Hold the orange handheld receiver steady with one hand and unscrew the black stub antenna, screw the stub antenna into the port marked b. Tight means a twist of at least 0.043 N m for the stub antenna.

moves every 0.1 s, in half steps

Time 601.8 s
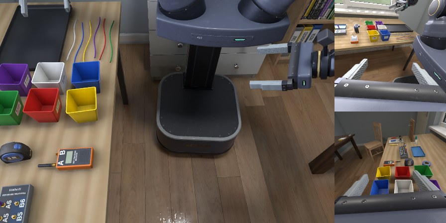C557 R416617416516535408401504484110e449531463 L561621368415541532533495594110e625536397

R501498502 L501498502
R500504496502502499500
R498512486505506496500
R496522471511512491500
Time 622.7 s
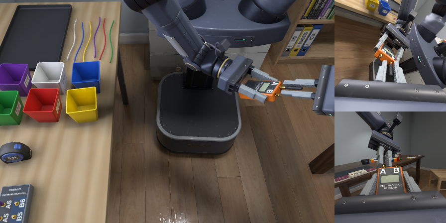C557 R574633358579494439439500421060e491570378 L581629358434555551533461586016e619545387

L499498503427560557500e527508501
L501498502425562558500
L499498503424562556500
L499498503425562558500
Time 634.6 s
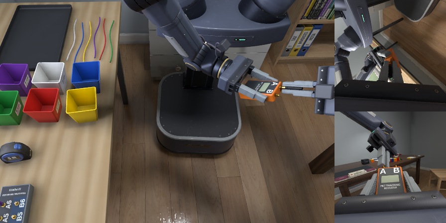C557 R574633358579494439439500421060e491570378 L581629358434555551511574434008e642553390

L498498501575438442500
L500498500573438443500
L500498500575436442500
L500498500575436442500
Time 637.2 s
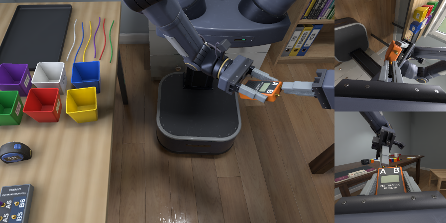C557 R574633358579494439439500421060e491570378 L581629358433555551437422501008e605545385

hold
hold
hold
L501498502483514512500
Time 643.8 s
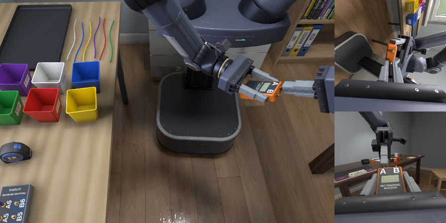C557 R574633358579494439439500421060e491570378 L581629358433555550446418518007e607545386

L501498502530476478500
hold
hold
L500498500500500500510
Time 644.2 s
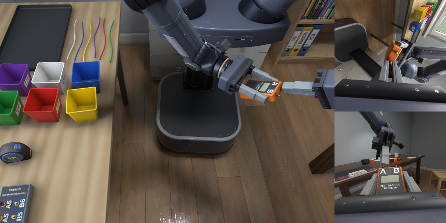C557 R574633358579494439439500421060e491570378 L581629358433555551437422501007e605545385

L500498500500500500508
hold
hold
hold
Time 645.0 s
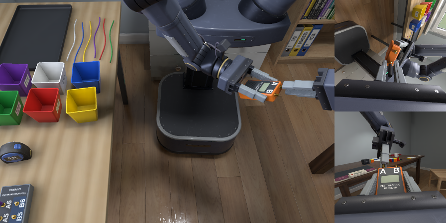C557 R574633358579494439439500421060e491570378 L581629357434555551443419513015e607545385

L500500504428558554500
L500498504425562558500
L499498503425562558500
L500498500425562558500
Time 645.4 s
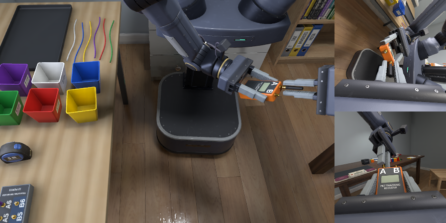C557 R574633358579494439439500421060e491570378 L581629358433555551496429571015e614544386

L499498503426560555500
L499500503425562558500
L499498503425562558500
L501498502426560555500
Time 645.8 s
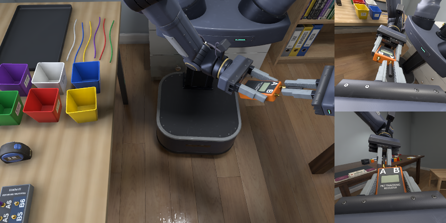C557 R574633358579494439439500421060e491570378 L581629358433555551552484584015e622545387

L499498503426560555500
L499500503425564558500
L499500503423564558500
L499498503425560558500
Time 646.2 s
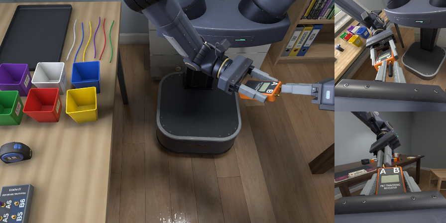C557 R574633358579494439439500421060e491570378 L581629358434555551575549544015e629547388

L499498503425560558500
L499498503426560555500e524514500
L499500503424562556500
L499498503426562555500
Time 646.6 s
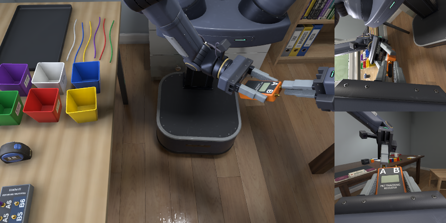C557 R574633358579494439439500421060e491570378 L581629358433555550550583476015e635550389

L499498503427562557500
L498500501425562558500
L499500503425560558500
L499498503426560555500
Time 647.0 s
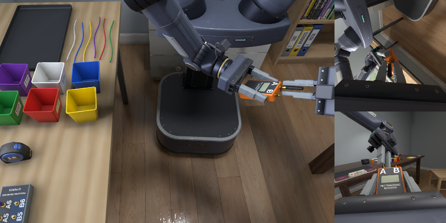C557 R574633358579494439439500421060e491570378 L581629358433555551494564423015e642554390

L499498503424562556500
L499498503427560557500
L499500503425562558500
L499498503430558553500
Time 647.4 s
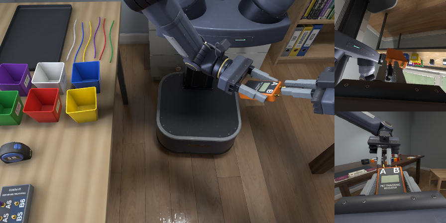C557 R574633358579494439439500421060e491570378 L581629358434555551441504419015e649560391

L498498501456536533500
hold
hold
L499498503500500500484
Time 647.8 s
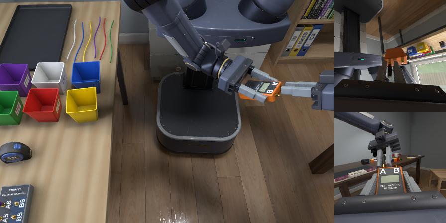C557 R574633358579494439439500421060e491570378 L581629358434555551430479431015e651562391

hold
hold
hold
hold
hold
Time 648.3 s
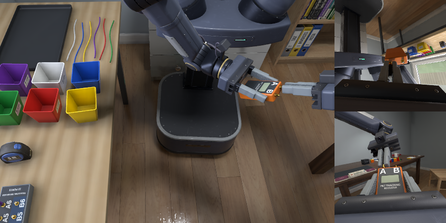C557 R574633358579494439439500421060e491570378 L581629358434555551430479431007e651562391

L499498503531474477500
L499500503560448453500
L499498503573438443500
L499498503575438442500
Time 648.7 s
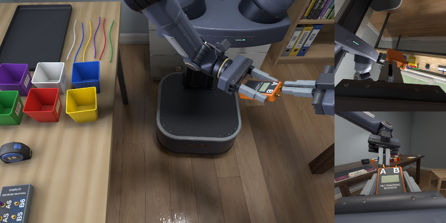C557 R574633358579494439439500421060e491570378 L581629358433555551460530414008e647558391

L498498501575438442500
L498498501575438442500
L499498503573438443500
L499498503575438442500
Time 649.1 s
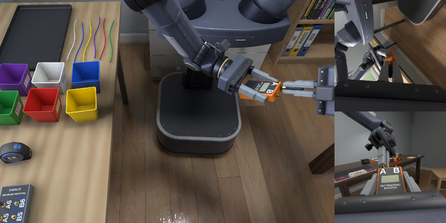C557 R574633358579494439439500421060e491570378 L581629358434555551519578441008e640552390

L499498503574438445500
L498498501574440445500
L498498501575438442500
L498498501575438442500
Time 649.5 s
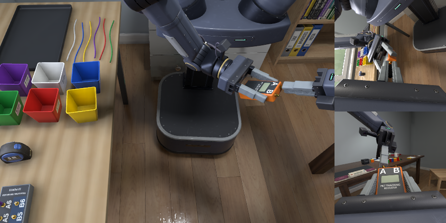C557 R574633358579494439439500421060e491570378 L581629358434555551566575505008e634549389

L498498501573438443500
L500498500573438443500
L500498500573438443500
L500498500575438442500
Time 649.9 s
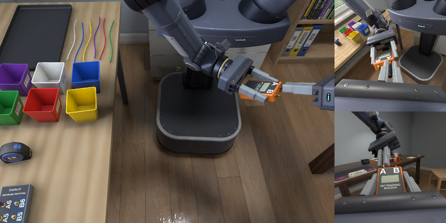C557 R574633358579494439439500421060e491570378 L581629358433554551571525566008e627546388

L498498501575438442500
L498498501574438441500
L500498500575438442500
L500500500573438443500
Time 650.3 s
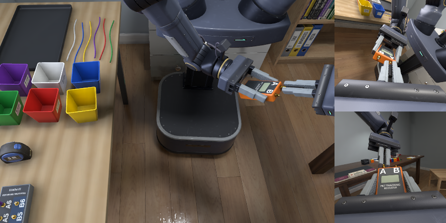C557 R574633358579494439439500421060e491570378 L581629358433554551531458585008e620545387

L500500500575438442500
L500498500573438443500
L500498500573438443500e457500493
L501498502575438442500
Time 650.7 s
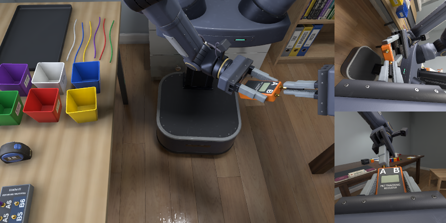C557 R574633358579494439439500421060e491570378 L581629357433555550472419551008e612544386

L498500501575440442500
L501500502570442447500
L499500503545462464500
hold
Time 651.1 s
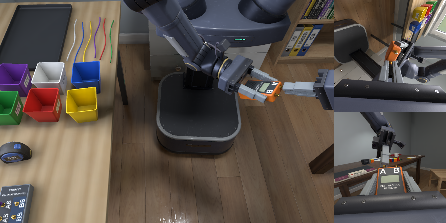C557 R574633358579494439439500421060e491570378 L581629357433555550437422501007e605545385

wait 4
L501500502
hold
hold
hold
L503496501
L504494498
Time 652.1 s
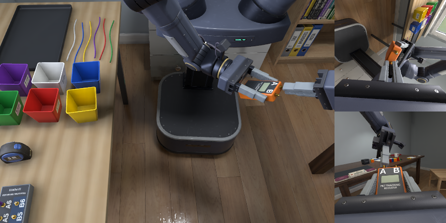C557 R574633358579494439439500421060e491570378 L581629357433555550437422502007e605545385

L504494494
L499496492
L492498488
L486496482
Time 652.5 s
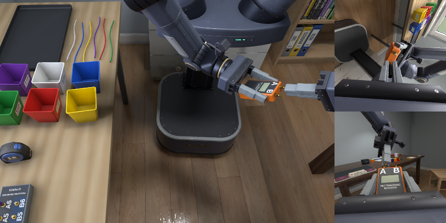C557 R574633358579494439439500421060e491570378 L581628355433555550437422502007e605546384

L480498480
L480498480
L484500488
L489502494
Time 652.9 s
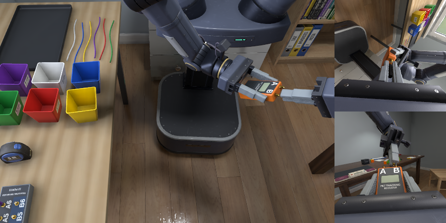C557 R574633358579494439439500421060e491570378 L578628351433555551437422502007e604549383

L494502501
L497500503
hold
hold
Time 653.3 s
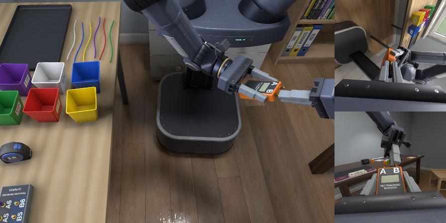C557 R574633358579494439439500421060e491570378 L577628351433555550437422502007e603549383

hold
L499500503
L497500503
L495500504
L495500504
L495502504
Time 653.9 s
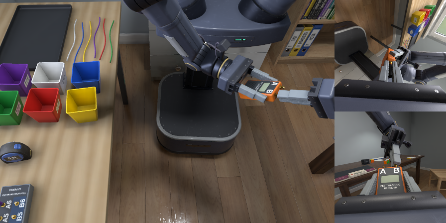C557 R574633358579494439439500421060e491570378 L576629351433555550437422502007e603549383

L496502506
hold
hold
hold
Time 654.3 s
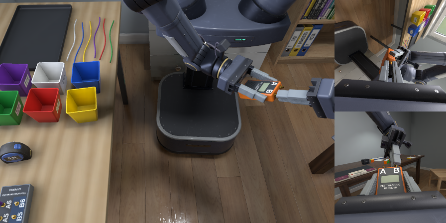C557 R574634358579494439439500421060e491570378 L576629351433555551437422502007e603549383

L497500503470524522500
L497500503441548544500
L499500503428560554500
L499500503425562558500
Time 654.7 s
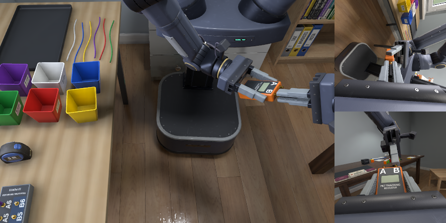C557 R574634358579494439439500421060e491570378 L576629351434555551472418550007e607548383

L499500503426560555500
L497498503424560556500
L498498505426560555500
L498500505427560557500
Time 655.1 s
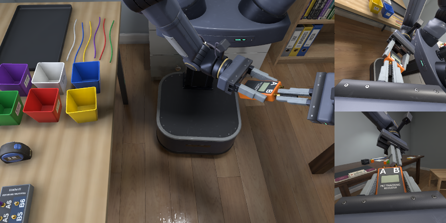C557 R574633358579494439439500421060e491570378 L576629351434555551530458585007e614548384

L500500504427560557500
L499500503426560555500
L499500503426560555500e522508501
L497500503426560555500
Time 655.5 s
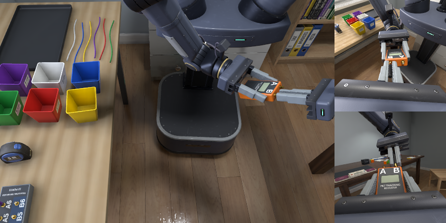C557 R574633358579494439439500421060e491570378 L576629351433555551570523567007e621549384

L497500503426560555500
L500500504428560554500
L500502504425560558500
L499502503425560558500
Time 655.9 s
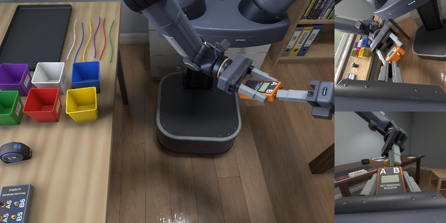C557 R574633358579494439439500421060e491570378 L576629352433554551569570516007e627551385

L499502503428558554500
L497500503426560555500
L499500503426560555500
L499500503424560556500
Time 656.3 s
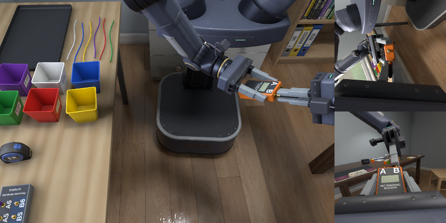C557 R574633358579494439439500421060e491570378 L576629352434555551530582451007e634554385

L500500500425560558500
L500500500425560558500
L500498500426560555500
L500498500428558554500
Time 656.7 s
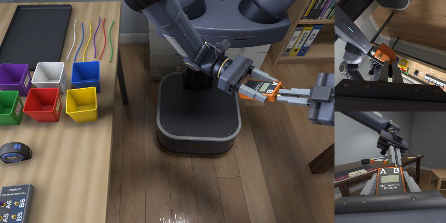C557 R574633358579494439439500421060e491570378 L576629351434555551464536414007e640559386

L500498500428558554500
L500498500431554552500
L500498500457534532500
L500498500482514513500
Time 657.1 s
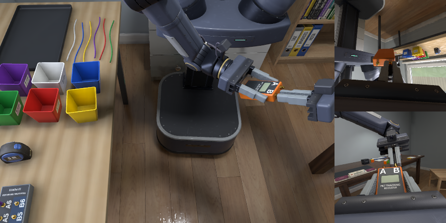C557 R574633358579494439439500421060e491570378 L576629351434555551434488426007e645564386

hold
L501498502500498500500
hold
L501498502500498500510
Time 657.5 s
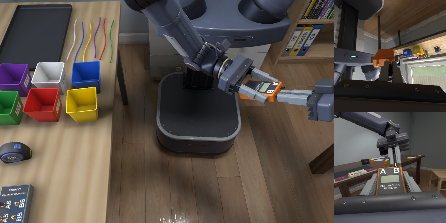C557 R574633358579494439439500420060e491570378 L576629351433555551434487426007e646564386

L500498500500500500508
hold
hold
L497498503505496496500
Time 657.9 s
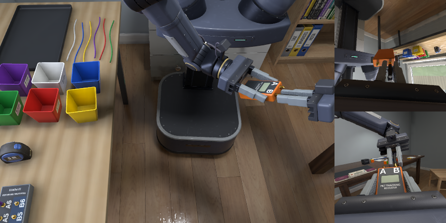C557 R574633358579494439439500421060e491570378 L576629351433555551434488426015e646564386

L497498503530476478500
L499498503556454458500
L499498503570442447500
L499498503571440444500
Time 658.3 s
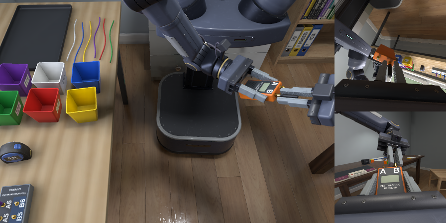C557 R574633358579494439439500421060e491570378 L576629351433555551465537414015e642561386

L499498503571442444500
L499498503572442446500
L497500503574440445500
L499498503570442447500
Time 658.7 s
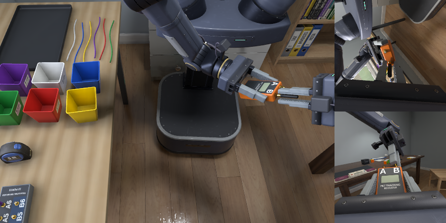C557 R574633358579494439439500421060e491570378 L576629351433555551522580444015e636556385

L499498503571440444500
L499498503571440444500
L497498503574440445500
L499498503574440445500
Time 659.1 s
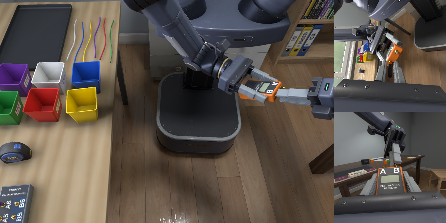C557 R574633358579494439439500421060e491570378 L576629351433555551566575507015e629552385

L499500503572440446500
L498500501572440446500
L499498503572442446500
L499498503572442446500
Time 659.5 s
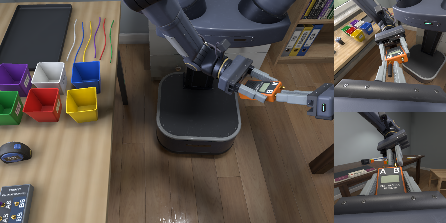C557 R574633358579494439439500421060e491570378 L576629351433555551571525566015e623550384

L499500503573440443500
L499500503571442444500
L499498503570442447500e463496495
L499498503570440447500
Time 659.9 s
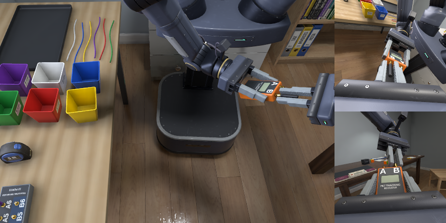C557 R574633358579494439439500421060e491570378 L576629351433555551532460586015e616549384

L499498503572440446500
L499500503572442446500
L499500503572442446500
L499498503571440444500
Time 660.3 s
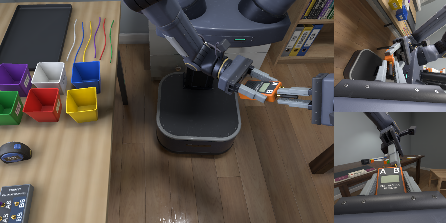C557 R574633358579494439439500421060e491570378 L576629351433554551475420554015e609548383

L499498503570442445500
L499498503567446448500
L499500503543466468500
hold
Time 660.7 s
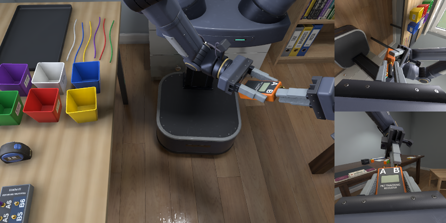C557 R574633358579494439439500421060e491570378 L576629351434555551440420509015e604548383

hold
L501498502500500500484
hold
hold
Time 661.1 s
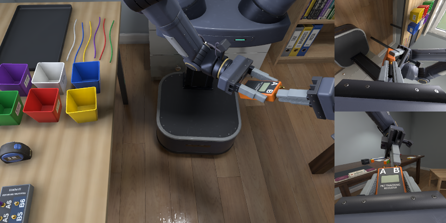C557 R574633358579494439439500421060e491570378 L576629351434555551440420508008e604549383

hold
L499498503495504504500
L499498503469524523500
L499498503443546543500
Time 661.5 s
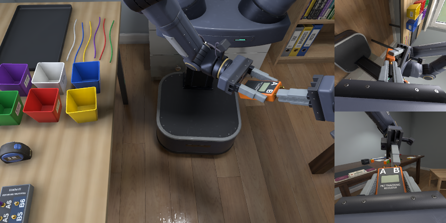C557 R574633358579494439439500421060e491570378 L576629351433555550452417527008e605548383

L501500502430558553500
L501500502428560554500
L501498502427560557500
L499498503427560557500e524504500
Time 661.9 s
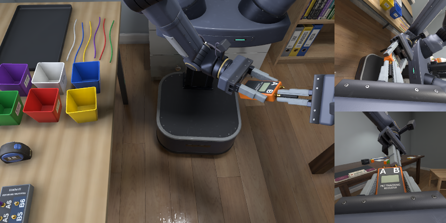C557 R574633358579494439439500421060e491570378 L576629351433554551507437577008e612548383

L499500503426560555500
L499500503424560556500
L501500502428560554500
L501498502428560554500
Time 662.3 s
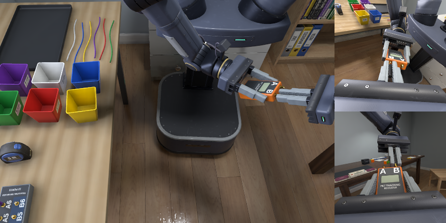C557 R574633358579494439439500421060e491570378 L576629351434555551559496581008e618549384

L499498503426560555500
L499500503426560555500
L499500503425560558500
L498500501425560558500
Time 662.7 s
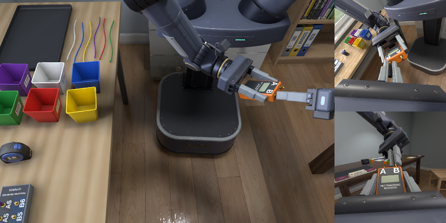C557 R574633358579494439439500421060e491570378 L576629351433554551574558536008e625550384

L501498502426560555500
L499498503424560556500
L499500503424560556500
L498500501426560555500
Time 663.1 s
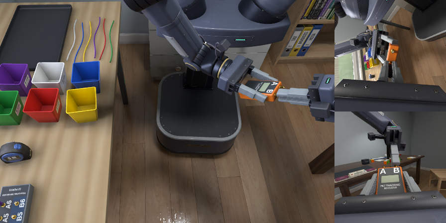C557 R574633358579494439439500421060e491570378 L576629351433555551544584467008e631553385

L498500501428560554500
L499498503427560557500
L499498503425560558500
L499498503426558555500
